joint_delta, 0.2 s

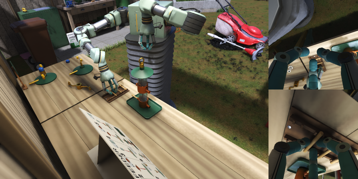R joints 81 28 -100 94 -116 66 69, 533 -49 29, 11 32 -94, -94 34 1, 16, tips 0 -16 147, 12 9 146, -14 9 146. L joints 100 28 -72 137 -110 122 150, 299 100 260, 0 -1 -100, 17 98 -1, 19, tips 0 17 147, 16 -9 147, -15 -9 146. Torso joints 395. Base. Camera 1158 498 663, -68 -41 -61, -47 88 -7

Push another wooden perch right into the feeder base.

R499500499501498499502495t500505500i498498501m503498501 L500500500499500500499499t500500500i500500500m500500500 B500500500
